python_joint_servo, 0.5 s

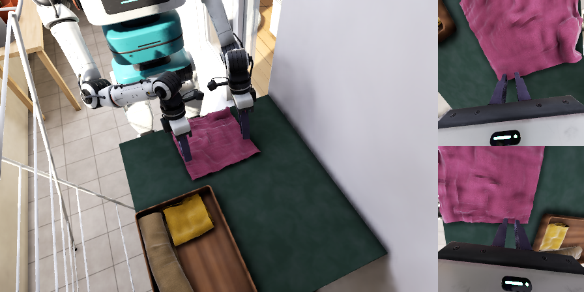R joints 43 -3 -43 83 19 -107 -47, 522 -12 50, 23 0 -97, 97 2 23, 20. L joints 27 10 -16 104 13 -111 -83, 517 204 51, 29 1 -96, -94 21 -28, 22. Torso joints 377. Base. Camera 1017 -74 784, -54 19 -82, 38 93 -3
right.servo_j([0.754, -0.045, -0.742, 1.454, 0.327, -1.866, -0.812])
right.gripper.move(0.020)
left.servo_j([0.471, 0.181, -0.282, 1.813, 0.225, -1.931, -1.450])
left.gripper.move(0.022)
torso.move(0.377)
base.move(0.000, 0.000, 0.000)

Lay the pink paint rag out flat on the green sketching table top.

right.servo_j([0.937, -0.174, -0.682, 0.958, 0.418, -1.754, -0.942])
left.servo_j([0.650, 0.089, -0.237, 1.431, 0.201, -1.935, -1.324])
